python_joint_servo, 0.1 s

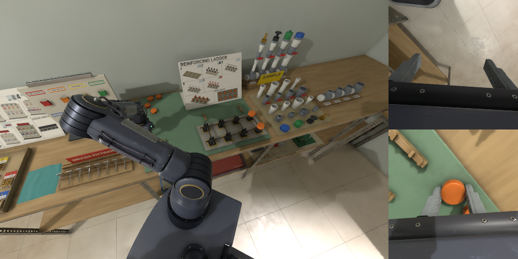R joints -15 64 -66 96 55 47 20, 453 -386 23, 0 0 -100, 100 8 0, 41. L joints 14 -5 -4 113 -21 67 -11, 316 364 263, 0 0 -100, 0 100 0, 110. Torso joints 521. Base. Head -66 54. Camera 2 -66 744, 24 -53 -81, -91 -41 0
right.servo_j([-0.263, 1.118, -1.156, 1.677, 0.959, 0.826, 0.357])
right.gripper.move(0.041)
left.servo_j([0.250, -0.084, -0.070, 1.974, -0.368, 1.164, -0.188])
left.gripper.move(0.110)
torso.move(0.521)
base.move(0.000, 0.000, 0.000)
head.move(-1.148, 0.950)

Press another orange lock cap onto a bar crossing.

right.servo_j([-0.265, 1.118, -1.159, 1.675, 0.956, 0.830, 0.361])
right.gripper.move(0.031)
